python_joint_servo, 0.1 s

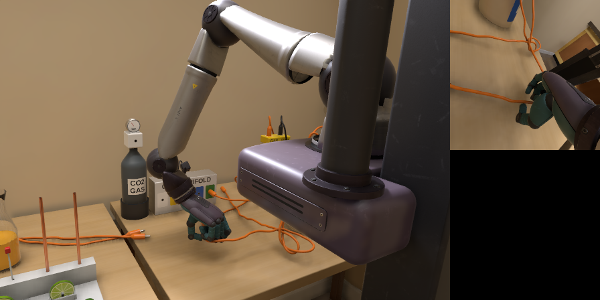R joints -10 72 20 96 138 -59 10, 374 90 809, 0 0 -100, -64 -77 0, 14, tips 17 26 106, 17 66 107, 6 43 74, -10 40 70, -21 39 60. Torso joints 814. Base. Camera -303 462 1253, 83 -50 -25, -51 -86 4
arm.servo_j([-0.174, 1.253, 0.350, 1.676, 2.403, -1.030, 0.168])
arm.gripper.move(0.014)
arm.move_thumb(0.017, 0.026, 0.106)
arm.move_index(0.017, 0.066, 0.107)
arm.move_middle(0.006, 0.043, 0.074)
arm.move_ring(-0.010, 0.040, 0.070)
arm.move_little(-0.021, 0.039, 0.060)
torso.move(0.814)
base.move(0.000, 0.000, 0.000)

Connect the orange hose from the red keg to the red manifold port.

arm.servo_j([-0.145, 1.129, 0.390, 1.749, 2.436, -1.089, 0.151])
arm.gripper.move(0.011)
arm.move_thumb(0.017, 0.028, 0.106)
arm.move_middle(0.006, 0.044, 0.075)
arm.move_ring(-0.010, 0.040, 0.068)
arm.move_little(-0.021, 0.039, 0.059)
